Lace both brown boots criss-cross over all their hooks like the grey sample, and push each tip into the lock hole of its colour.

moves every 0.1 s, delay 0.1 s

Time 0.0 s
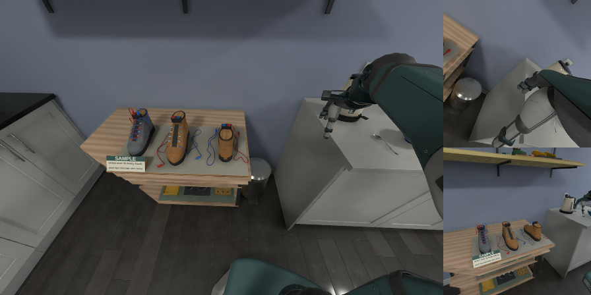C545 R583584356500600500535500594096t515488623i521606624m504606625e546536244 E520545

hold
B500500503
B500500510
B500500522
B500500534
R499500500 B500500544
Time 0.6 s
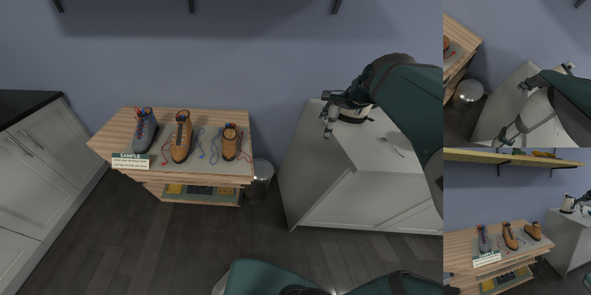C545 R583584356500600500535500594096t515488623i521606624m504606625e546536244 E520545

B500500553
B500500561
B500500568
R499500500 B500500574
B500500579
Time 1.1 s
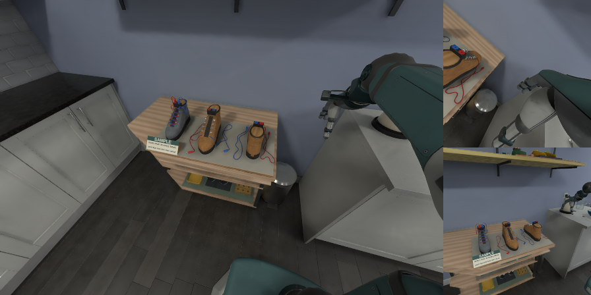C545 R583584356500600500535500594096t515488623i521606624m504606625e547536244 E520545

B500500582
B500500583
B500500583
B500500582
B500500579
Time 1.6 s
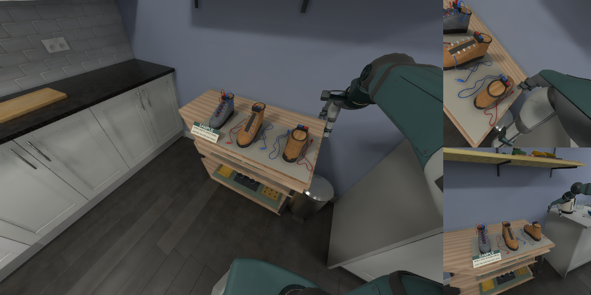C545 R583584356500600500535500594096t515488623i521606624m504606625e547536244 E520545

B500500574
B500500568
B500500561
B500500553
B500500543
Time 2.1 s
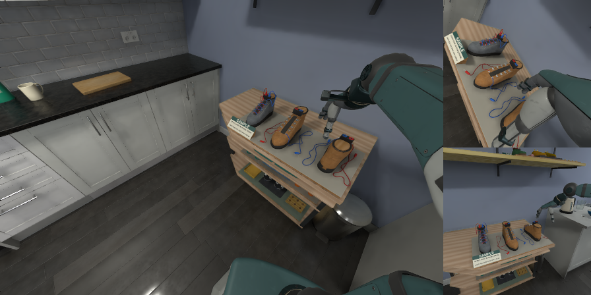C545 R583584356500600500535500594096t515488623i521606624m504606625e547536244 E520545

R501500500 B500500533
B500500522
B500500511
R501500500 B505500501
B517500495
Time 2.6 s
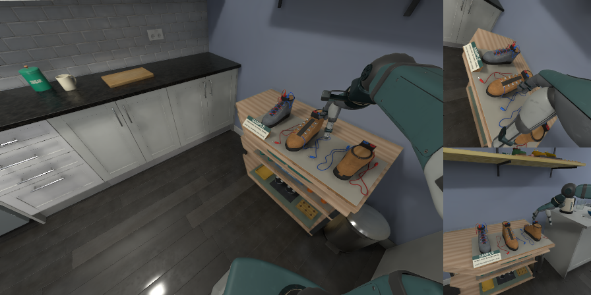C545 R583584356500600500535500594096t515488623i521606624m504606625e546536244 E520545

B533500492
B546500489
B555499486
B560499485
B561499486
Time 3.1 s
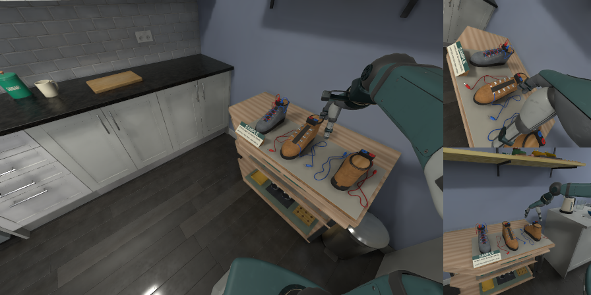C545 R583584356500600500535500594096t515488623i521606624m504606625e545536241 E520545

B556499488
B546499489
B533500493
B518500497
hold
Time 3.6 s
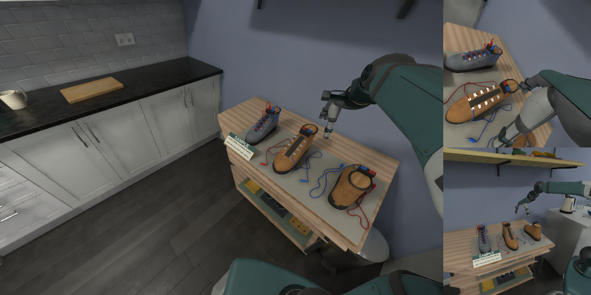C545 R583584356500600500535500594096t515488623i521606624m504606625e546536243 E520545

hold
hold
hold
hold
hold
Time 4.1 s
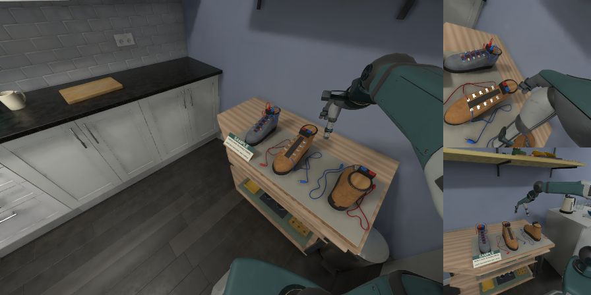C545 R583584356500600500535500594096t515488623i521606624m504606625e546536244 E520545

E497500
E480500
E450499
E414498
E385497
E371497
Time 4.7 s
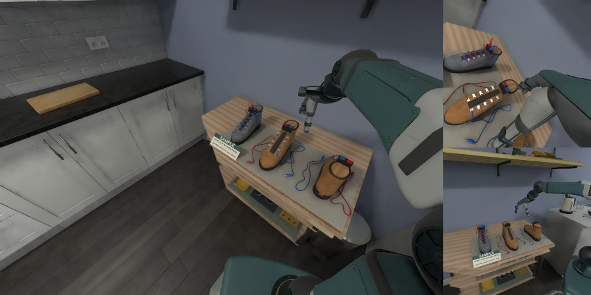C545 R562584368500600500520500598096t515488623i521606624m504606625e543536252 E511544

E375497
E397498
E432498
hold
hold
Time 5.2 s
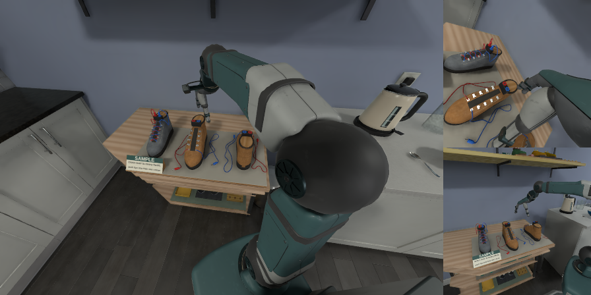C544 R472584382500600500462500592096t515488623i521606624m504606625e520536275 E477544

hold
hold
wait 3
Ri499500500m500496500
Ri497500500m500476497
Ri496500500m501449480
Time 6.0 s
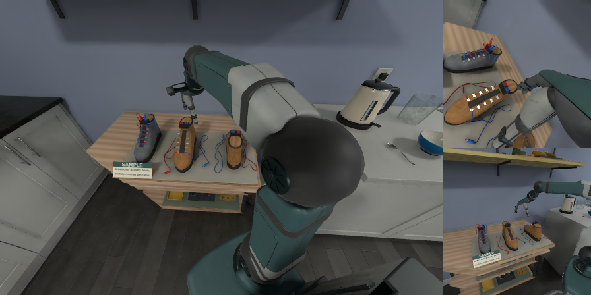C544 R464584381500600500457500590096t515488623i521606624m504606625e518537276 E475544

Ri495500500m502444456
Rm502464456
Rm501487472
Rm501497491
Rm500499495
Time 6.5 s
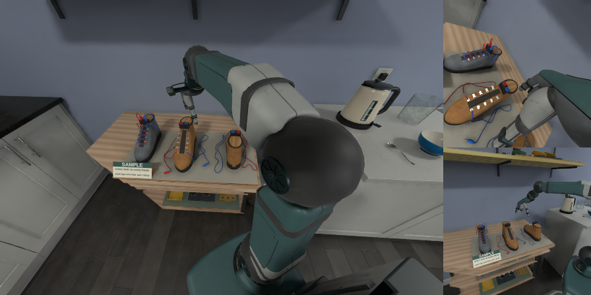C544 R464584381500600500457500590072t515488623i515605624m506545580e518537276 E475544

hold
hold
hold
Rm500500499
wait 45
R502501501t500501501i500498501
R509506506498502499500t500512501i500483499
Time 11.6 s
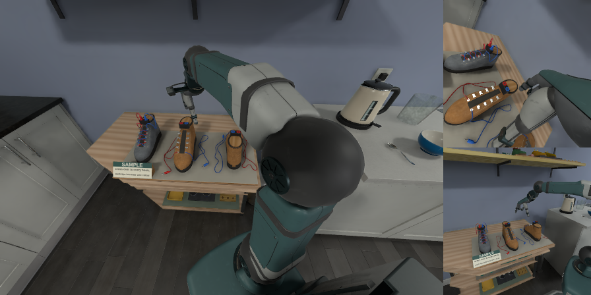C544 R464584381500600500457500590072t515488623i515605624m506544574e518537276 E475544

R518513511496504497500
R528520518493505496500t500512501i500487496
R536525523492506495500t500508499i501487483
R541528526492507495500t500504498i501488485
R544529527492507495500t500506494i501490488
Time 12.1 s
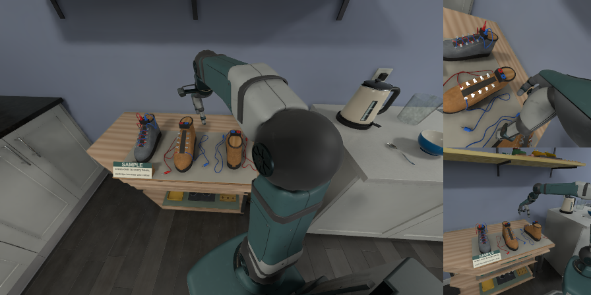C544 R474592387505599491464510593047t515502625i515584619m506544574e516537283 E475544

R545529527491507496500t501511486i501492496
R545529527491507496500t500511483i500495499
R544530527492506497500t500510487i500496500
R544530527492506497500t500509493
R544529527492506497500t499500501i500497500
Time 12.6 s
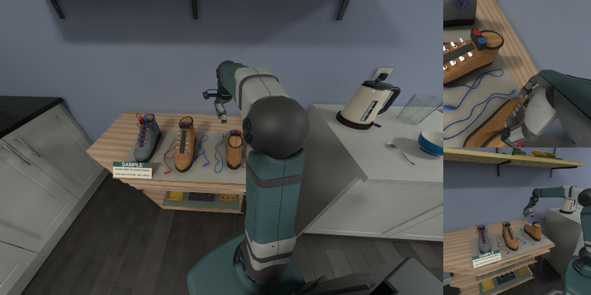C544 R496607400510596475477527594026t516516608i517571607m506544574e515541299 E475544

R545529527493505498500t500505499i501493498m500500497
R545530527494505498500t501503499i500501500m500500501
R543530526496505499500i500502501m500500501
R542531526497504499500t501502500
R542531525498503499500i500501500
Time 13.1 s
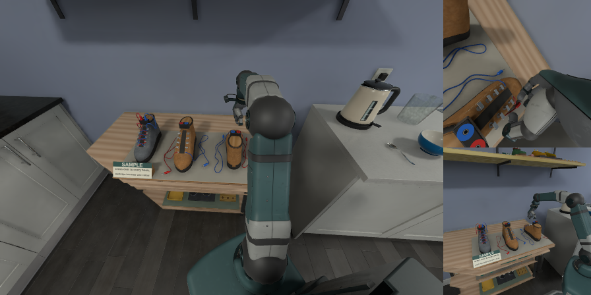C544 R518622413510592462487539591019t517523606i517569607m506544574e520551319 E475544

R540533524498503499500
R535534521496503500500
R525532515495501500500
R515528509496500500500
R507517503498500500500
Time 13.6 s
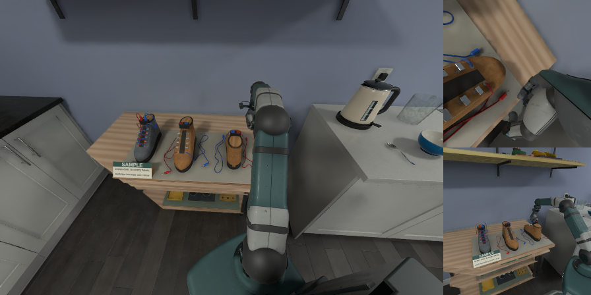C544 R536639424509589455492546589018t517524607i517570607m506544574e527565335 E475544

hold
R500500500
hold
R499501500
R499508500
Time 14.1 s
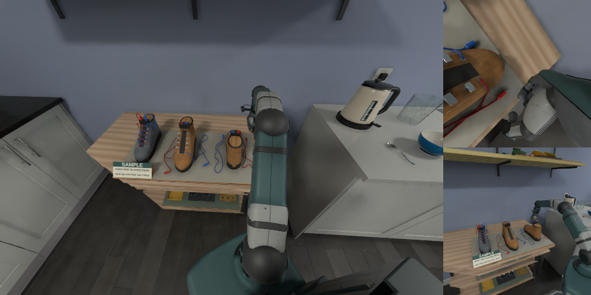C544 R538643425509588453492547588018t517524607i517570607m506544574e528568338 E475544

R498517501500499500500
R498523501
R498525501
R499522500
R498517500
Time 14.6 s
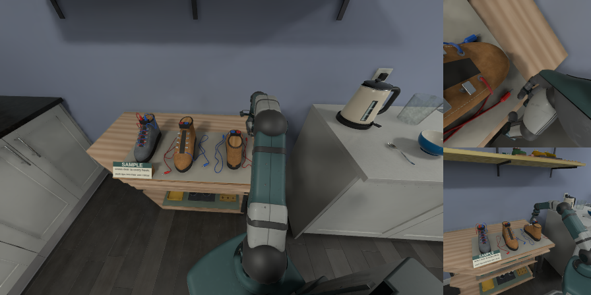C544 R537652425509588453491548588018t517524607i517570607m506544574e528570339 E475544

R494509501500499500500
R489504501500498500500
R484503500500497500500
R483502498500497500500
R486498496501498500500i500502501
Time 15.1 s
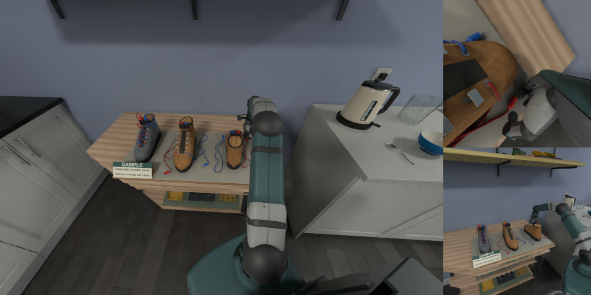C544 R533656426510588454489547588018t517524607i517569607m506544574e527571340 E475544

R492493496502501500500
R500489498507506501500
R505489501512510501500
R509493502514512502500
R512496503514513502500
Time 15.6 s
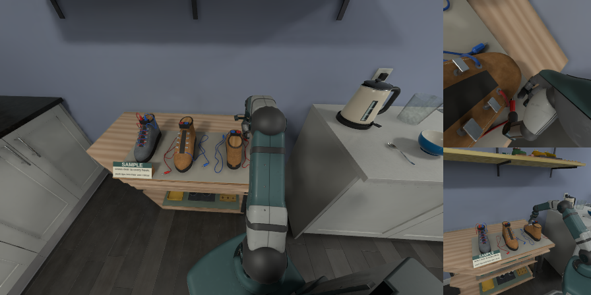C544 R531653425507592463495538592019t517524607i517571608m506544574e525565335 E475544

R513498503514513503500
R512498503514512503500
R510499503512510502500
R508499503509507502500
R505500501505504501500
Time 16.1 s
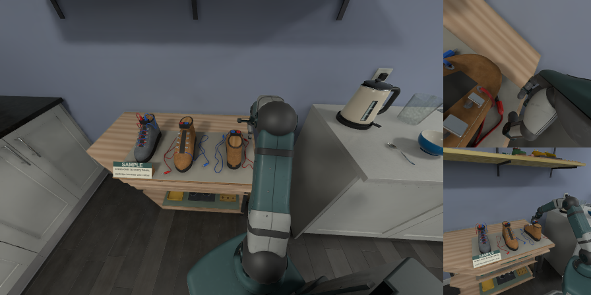C544 R536652428497599485514515598019t517524607i517571608m506544574e527558327 E475544

hold
hold
hold
R495503498501502501500
R491507496502504503500
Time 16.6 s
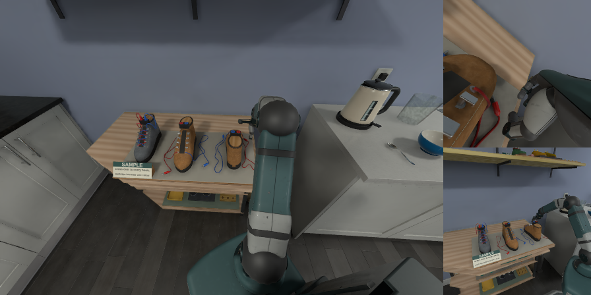C544 R537652428495599490518511598019t517524607i517571608m506544574e527557326 E475544

R488510494502506504500
R488512494502506505500
R491513495501506504500
R495512497501505503500
R498510499501504503500
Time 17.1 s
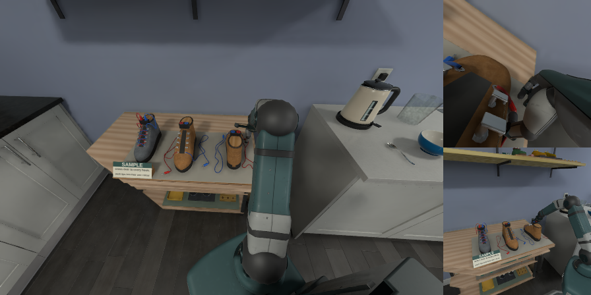C544 R532658426487599494527509596019t517524607i517571608m506544574e526556326 E475544

R499507500501503502500
R500504500
hold
Ri499500501
Rt501505500i500496501
hold
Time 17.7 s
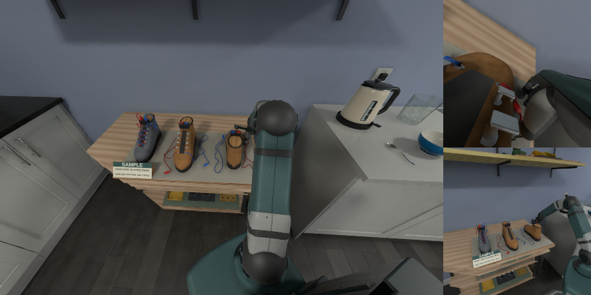C544 R531660426485599496530508595018t517524607i517570607m506544574e526557326 E475544

Ri500496501
Ri500495500
Ri501495500
Rt500501500i501495500
Rt499497499i500495500
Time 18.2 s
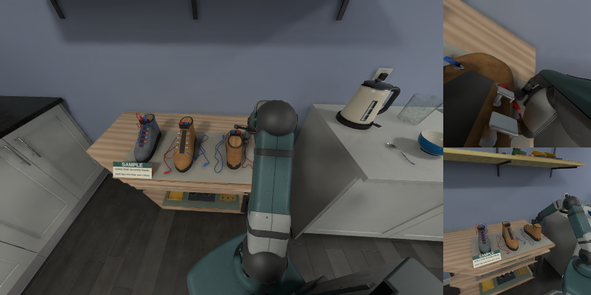C544 R531660426485599496530508595011t518529607i517566608m506544574e526557326 E475544

Ri500495500
hold
Ri501495500
hold
Ri500496501
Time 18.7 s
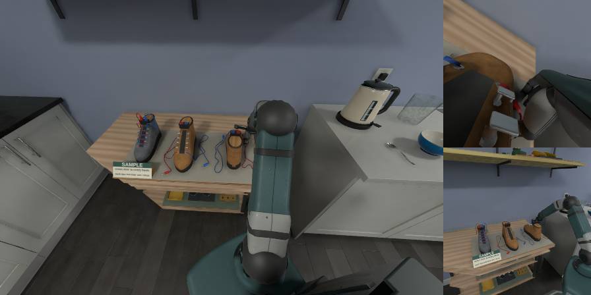C544 R531660426485599496530508595011t517526606i518561607m506544574e526557326 E475544

Ri500496501
Ri500496501
Rt500500501i500495500
Ri501495500
Ri500497499
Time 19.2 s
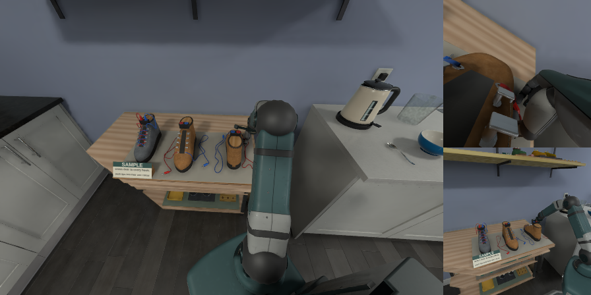C544 R531660426485599496530508595009t517526606i519556608m506544574e526557326 E475544

Rt501504499i501496498m500500499
Rt501509497i501494496m500500497
Rt501511496i502492495
Rm500500497
Rt501508496i502489495m500500497
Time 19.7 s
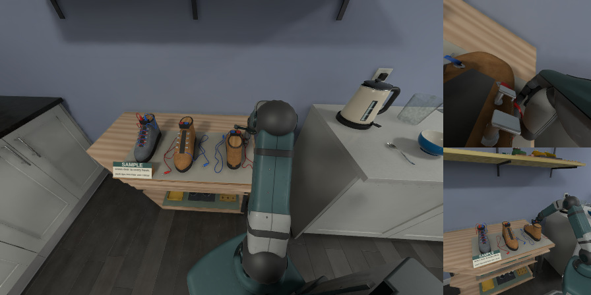C544 R531660426485599496530509595002t518531606i519553607m506544572e526557327 E475544

Rm500500497
Rt501506497m500500497
Rm500500497
hold
Rm500500497
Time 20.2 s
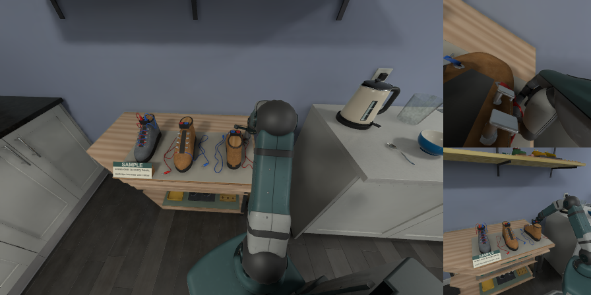C544 R531660426485599496530508595000t517534606i519554608m506544568e526557327 E475544

hold
Rm500500497
hold
hold
R502501502501503501500t501504497i502489494m500501499
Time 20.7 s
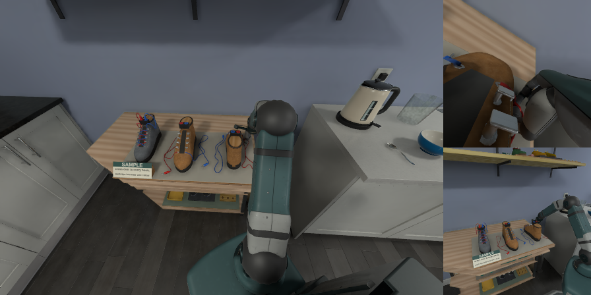C544 R531660426485599496530508595000t517534606i519554608m506544563e526557327 E475544

R505500504503506503500t501503497i502490494
R509500505506510505500t501502498i502491495
R512501506507512506500
R514501504508513507500t501501498
R514502502507513507500i499492495
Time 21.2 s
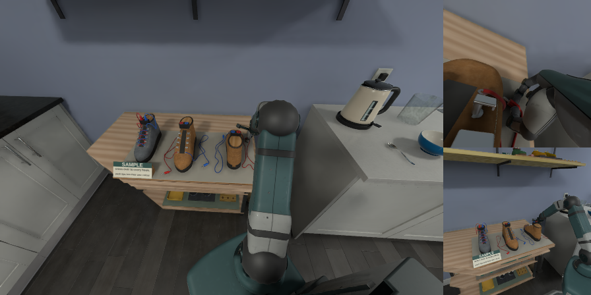C544 R535660428478597507543504590001t517533606i522554609m506545563e527556326 E475544

R512502500506511506500
R509502499505508504500
R505502499503504502500t500501499
hold
Rt501501499
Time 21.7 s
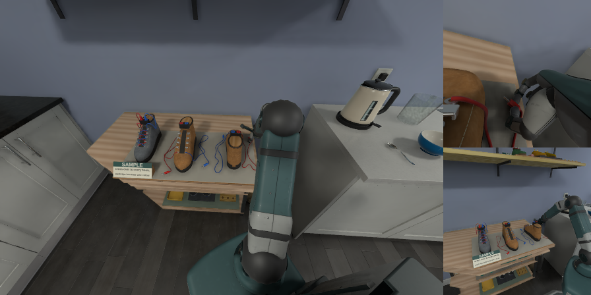C544 R539660429472594519556500583002t518533606i522553608m506545563e529556325 E475544

R500502500500500500500
hold
Rt500501500i498494497
Ri500498499
Rt500499500i501501500
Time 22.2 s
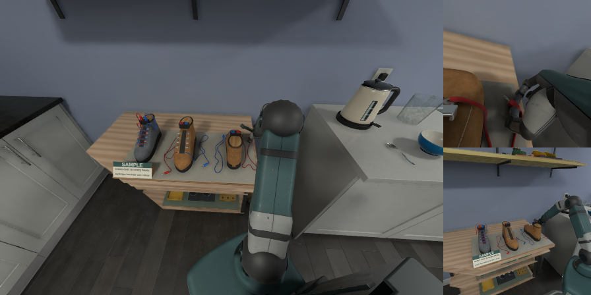C544 R539660429472594519556500583002t518532606i520553608m506545563e529556325 E475544

R500502499t500496501i502503500
Rt499494501i501504499
Rt499493500i500511499m500499505
Rt498494500i498509500m500498507
Rt499495500i497505500m500498508
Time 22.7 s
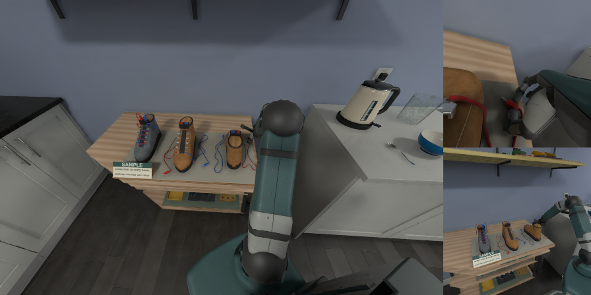C544 R539660428472594519556500583011t518526606i522562608m506544565e529556325 E475544

Rt499497501m500500506
R499501500501501501500i498499500m500501505
R498501501503503503500i498500500
R497502501506506505500
R497503502507507506500
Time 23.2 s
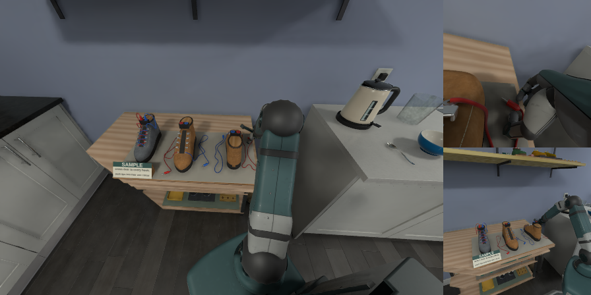C544 R538660429470593523558499581015t516524606i518564608m506544574e529556325 E475544

Rt501499501
Rt501500501
R500503501501500500500t502503501i501495500
R500503500t502504501
Rt501504501i500495500
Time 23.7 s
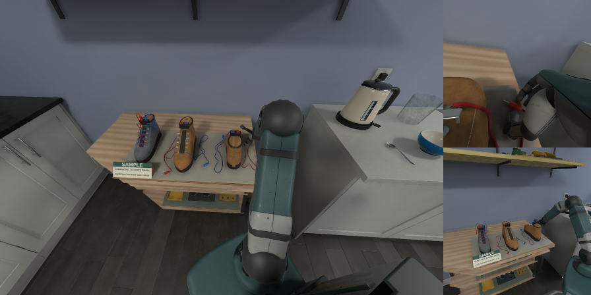C544 R537660429467590529562497578012t517526606i518562608m506544574e529556325 E475544

Rt501504501i500495500
Rt500504501i500495500
Rt501505501i501495500
Rt500505500i501494499
Rt500505500
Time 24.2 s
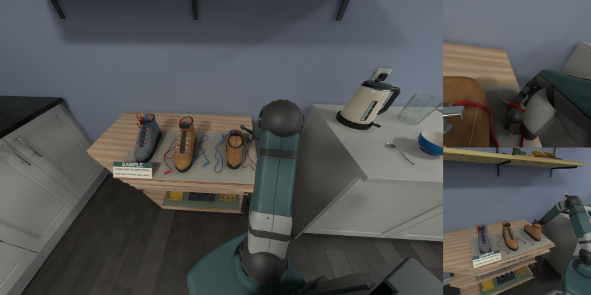C544 R537660429467590529562497578004t518530607i519555608m506544574e529556325 E475544

Rt499502499i500498499
Rt500505497i501495496m500500498
Rt500509495i502491494m500500497
Rt500510495i502490493m500500497
Rm500500497
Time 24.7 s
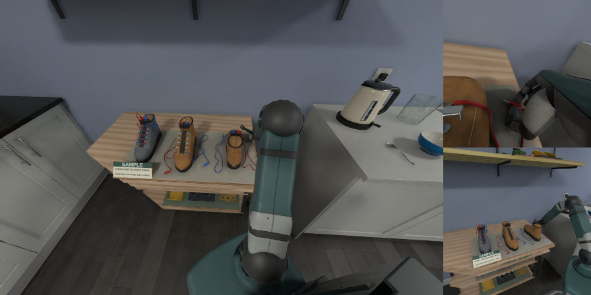C544 R538660429467590529562497578001t519533606i520554608m506544572e529556325 E475544

Rm500500497
Rm500500497
R500502501m500500497
hold
Rm500500497
hold
Rm500500497
hold
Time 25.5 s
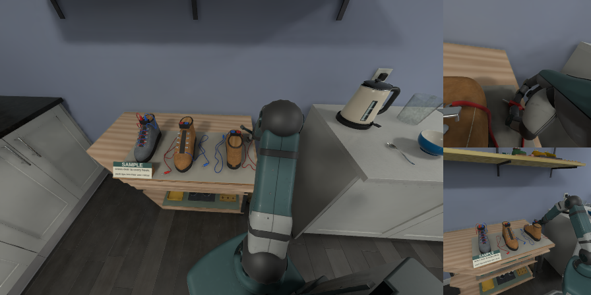C544 R538660429467590529562497578000t519534606i521555608m506544565e529556325 E475544

hold
R500501501m500501499
R500498501e500497501
R500493500e500492501
R500487500t500506496i500490494e500486501
R500482500t500502498i499493496e500482501
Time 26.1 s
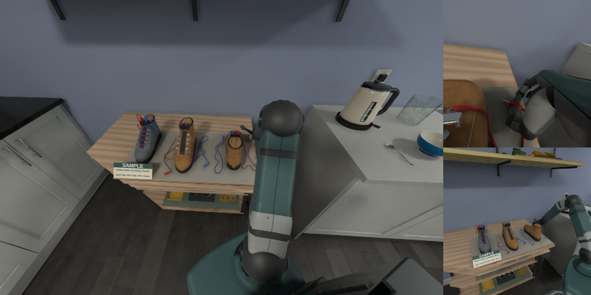C544 R538660429467590529562497578001t518534606i521555608m506545563e529557325 E475544

R500478501t500501498i499494496e500479500
R500474500e500477498
R500473500i501495497e499476497
R500476500e500478499
R500479500e500479500
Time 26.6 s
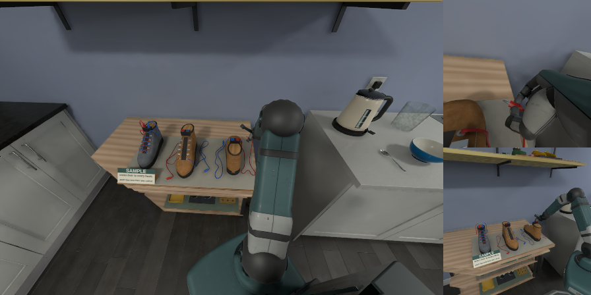C544 R538659429467590529562497578001t518533606i519554608m506545563e529556325 E475544

R500479500e500479500
R500478500e500479500
R500479500e500479500
R500481500e500479501
R500479500e500479501
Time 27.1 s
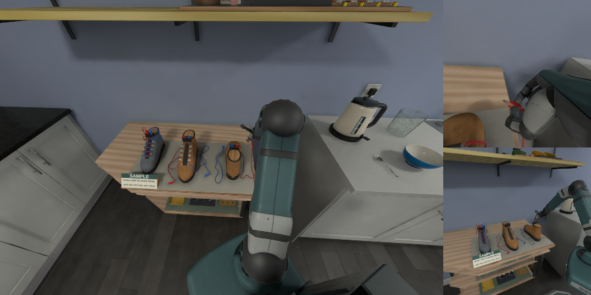C544 R538659429467590529562497578001t518533606i519554608m506545563e529556324 E475544

R500477500e500478500
R500478500e500478500
R500478500e500478500
R500479500e500479500
R500480500e500479500
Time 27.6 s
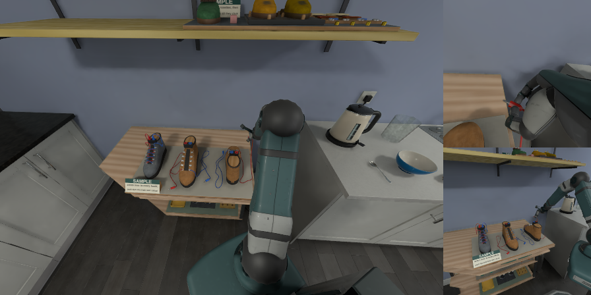C544 R538659429467590529562497578001t518533606i519554608m506545563e529556324 E475544

R500479500e500479500
R500478500e500478500
R500478500e500478500
R500479500e500478500
R500478500e500478500
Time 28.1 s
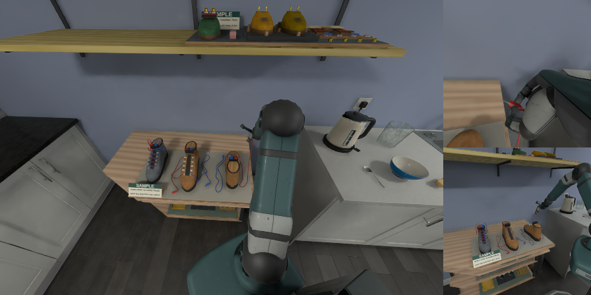C544 R538659429467590529562497578001t518533606i519554608m506545563e529556324 E475544

R500478500e500478500
R500478500e500478500
R500478500e500478500
R500478500e500478500
R500480500e500479501
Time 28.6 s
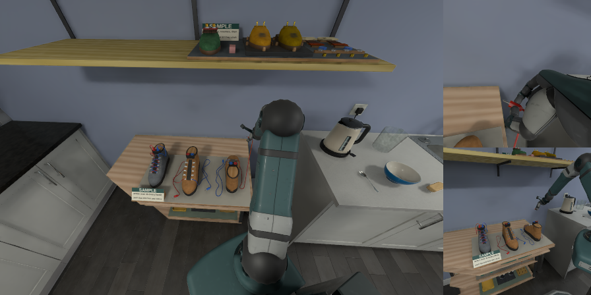C544 R538659429467590529562497578001t518533606i519554608m506545563e529556324 E475544

R500484500e500481503
R500488500e500485503
R500493500e500491502
hold
hold
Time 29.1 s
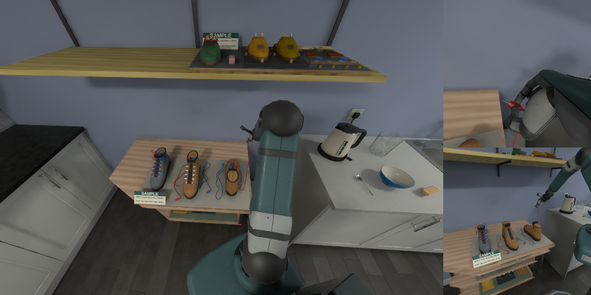C544 R538661429467590529562497578001t518533606i519554608m506545563e529556325 E475544

hold
hold
R499511500497498499500
R499525501494496498500t500503498i501493496
R498540502491494496500
R498549503490493496500t500504498
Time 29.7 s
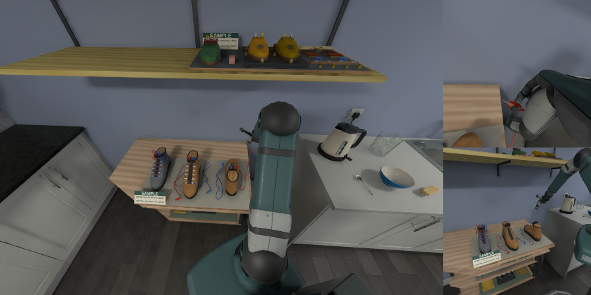C544 R537667430469592523560500580001t518533606i519554608m506545563e529558328 E475544

R497554502490493496500
R496555501491493497500
R494553500492495498500i502492495
R492549499493496499500i502493496
R484539496494496500500
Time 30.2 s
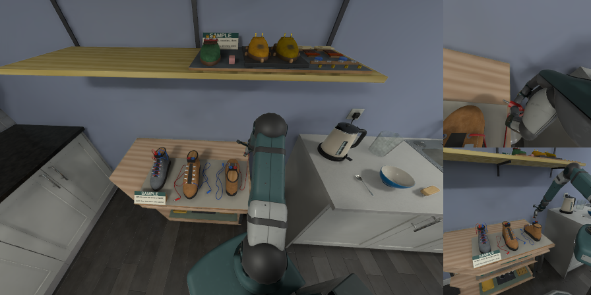C544 R535695429472596504550511586001t518534606i519555608m506545563e530575342 E475544

R475527494495495500500
R468507492496494500500
R464492492496493500500
R459488495496492500500
R457494499496492500500
